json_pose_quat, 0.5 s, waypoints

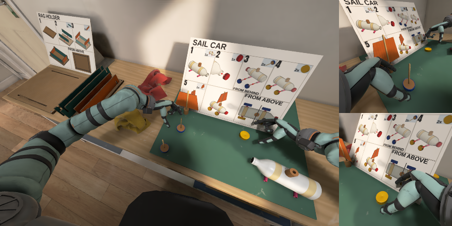R 464 -257 61, 0 60 -80, 100 0 0, 47, tips 13 -1 104, 13 79 105, 6 37 62. L 468 69 63, -31 -53 -79, -87 50 0, 46, tips 13 1 105, 13 -77 106, 5 -37 63. Base. Head 11 42. Camera 193 16 514, 55 15 -82, 19 -98 -5
{"right": {"position": [0.464, -0.257, 0.061], "rotation": [0.224, -0.671, -0.670, -0.226], "gripper": 0.047, "thumb": [0.013, -0.001, 0.104], "index": [0.013, 0.079, 0.105], "middle": [0.006, 0.037, 0.062]}, "left": {"position": [0.468, 0.069, 0.063], "rotation": [0.281, 0.473, -0.819, 0.161], "gripper": 0.046, "thumb": [0.013, 0.001, 0.105], "index": [0.013, -0.077, 0.106], "middle": [0.005, -0.037, 0.063]}, "base": [0.000, 0.000, 0.000], "head": [0.198, 0.739]}

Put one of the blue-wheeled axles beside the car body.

{"right": {"position": [0.464, -0.242, 0.040], "gripper": 0.011, "thumb": [0.015, 0.033, 0.101], "index": [0.015, 0.047, 0.102], "middle": [0.005, 0.037, 0.060]}, "left": {"position": [0.461, 0.057, 0.041], "gripper": 0.016, "thumb": [0.014, -0.027, 0.102], "index": [0.014, -0.052, 0.103], "middle": [0.005, -0.037, 0.060]}}
